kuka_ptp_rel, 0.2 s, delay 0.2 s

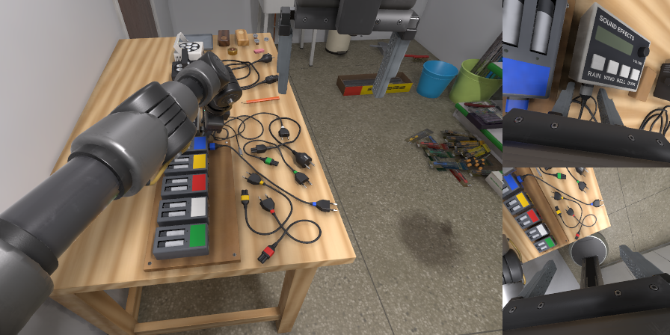R joints 159 0 -139 101 -28 60 -166, 451 -72 387, 0 0 -100, 0 -100 0, 110. L joints 86 -17 129 19 35 50 160, 780 193 35, 31 38 -87, 90 17 40, 40. Torso joints 697. Camera 129 6 572, 68 5 -73, 7 -100 0

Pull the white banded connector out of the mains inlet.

L: PTP_REL {A1 0.34, A2 -0.49, A3 -1.66, A4 1.41, A5 1.47, A6 -2.14, A7 1.70}
L: GRIP(0.0)
